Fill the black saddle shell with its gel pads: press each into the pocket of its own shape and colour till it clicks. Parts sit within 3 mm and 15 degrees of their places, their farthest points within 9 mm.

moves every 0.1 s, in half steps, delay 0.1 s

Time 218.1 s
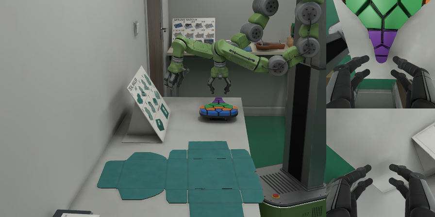C518 R510647808482597514437500423040t518472646i518528646m482527646r482472646e592602826 L574648784502597522401500511054t518535647i518465647m482466647r482534646e645610758

L502458501
Re498500499 L502460501e493468501
L503480499e496478498
L503504499e499494497
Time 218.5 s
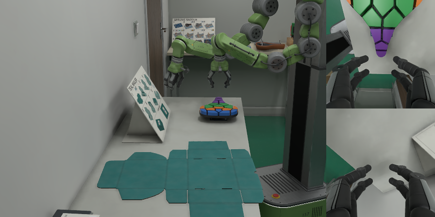C518 R510647808482597514437500423040t518472646i518528646m482527646r482472646e592602826 L574639784502597522401500511055t518536647i518464646m482465646r482535646e644605759

Le498504499
hold
hold
hold
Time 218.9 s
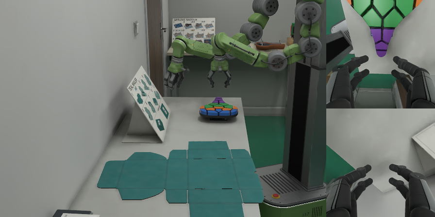C518 R510647808482597514437500423040t518472646i518528646m482527646r482472646e592602826 L574640784503597522401500511055t518536647i518464646m482465646r482535646e644604758

hold
hold
hold
hold
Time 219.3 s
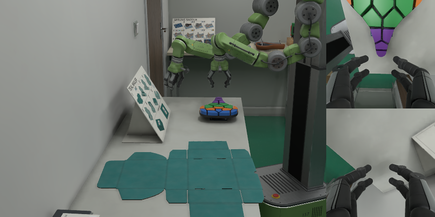C518 R510647808482597514437500423040t518472646i518528646m482527646r482472646e592602826 L574640784503597522401500511055t518536647i518464646m482465646r482535646e644604758

hold
hold
hold
hold
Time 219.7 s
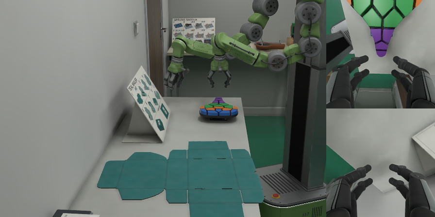C518 R510647808482597514437500423040t518472646i518528646m482527646r482472646e592602826 L574640784503597522401500511055t518536647i518464646m482465646r482535646e644604758

done
